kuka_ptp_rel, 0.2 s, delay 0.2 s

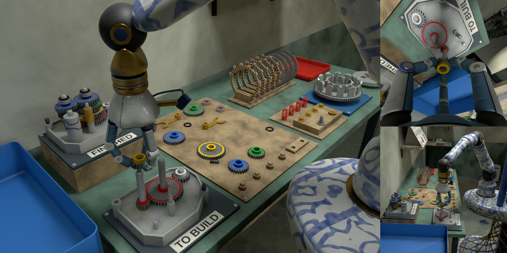R joints -50 28 16 91 -9 62 -65, 288 433 147, 1 0 -100, -70 72 0, 29, tips 0 -23 146, 19 11 146, -20 11 146. Torso joints 498. Base. Camera -231 552 528, 79 -34 -51, -42 -91 -3

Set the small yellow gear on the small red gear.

PTP_REL {A1 -0.04, A2 0.11, A3 0.00, A4 -0.11, A5 -0.04, A6 0.00, A7 0.05}
GRIP(14.8)
